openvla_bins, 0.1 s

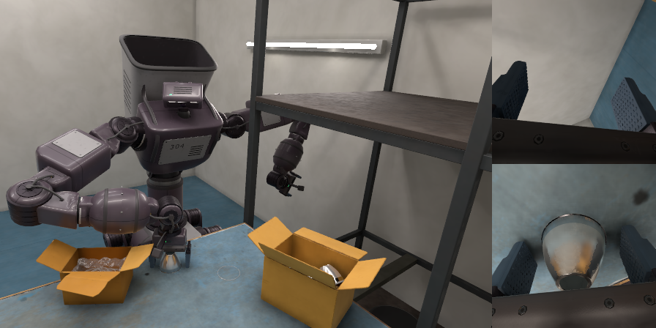R -232 299 1006, -5 95 32, -100 -3 -8, 94. L 240 108 1683, 58 21 79, -46 88 11, 94. Camera 633, 5 -95 -32

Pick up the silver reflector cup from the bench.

128 128 128 128 128 128 160 128 128 128 128 128 128 255
